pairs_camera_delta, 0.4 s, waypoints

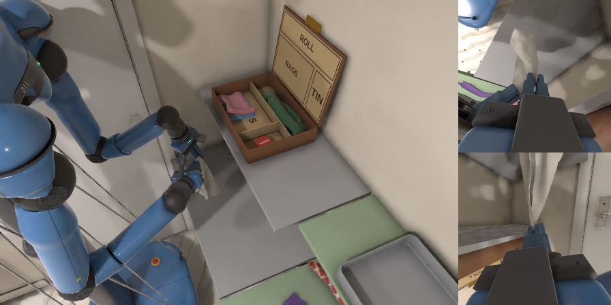R -118 47 1126, 20 -43 88, -96 11 27, 2. L -115 14 1161, 35 56 75, 56 -77 31, 9. Base. Camera 1196, -5 -65 -75

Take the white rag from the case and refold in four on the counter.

R: position x=+6 y=+6 z=-11 rotation rx=-5.8 ry=+1.8 rz=-4.2 grip=-2 | L: position x=+5 y=+11 z=-6 rotation rx=-5.4 ry=+7.7 rz=+1.8 grip=-4 | base forward=+0 left=+0 turn_left=+0.0
